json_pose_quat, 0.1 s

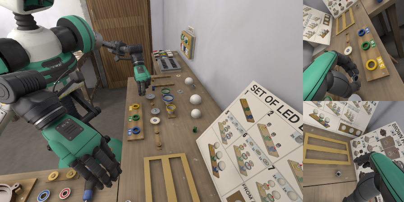R 573 -240 980, 0 0 -100, 100 0 0, 96, tips 15 -12 123, 21 106 124, 4 106 125, -13 107 122, -28 104 102. L 420 205 879, 0 0 -100, -71 71 0, 14, tips 15 -33 124, 24 -62 125, 7 -63 125, -10 -43 56, -22 -42 51. Base. Camera 797 -351 1297, -40 71 -58, 89 46 -6
{"right": {"position": [0.573, -0.240, 0.980], "rotation": [0.000, 0.707, 0.707, -0.001], "gripper": 0.096, "thumb": [0.015, -0.012, 0.123], "index": [0.021, 0.106, 0.124], "middle": [0.004, 0.106, 0.125], "ring": [-0.013, 0.107, 0.122], "little": [-0.028, 0.104, 0.102]}, "left": {"position": [0.420, 0.205, 0.879], "rotation": [0.002, 0.381, -0.924, 0.000], "gripper": 0.014, "thumb": [0.015, -0.033, 0.124], "index": [0.024, -0.062, 0.125], "middle": [0.007, -0.063, 0.125], "ring": [-0.010, -0.043, 0.056], "little": [-0.022, -0.042, 0.051]}, "base": [0.000, 0.000, 0.000]}

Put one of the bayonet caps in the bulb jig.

{"right": {"position": [0.572, -0.240, 0.981], "rotation": [0.000, 0.707, 0.707, 0.000]}, "left": {"position": [0.417, 0.165, 0.871], "rotation": [0.001, 0.320, -0.947, 0.006], "gripper": 0.000, "thumb": [0.016, -0.045, 0.120], "index": [0.023, -0.056, 0.123], "middle": [0.006, -0.055, 0.122], "ring": [-0.010, -0.044, 0.056]}}
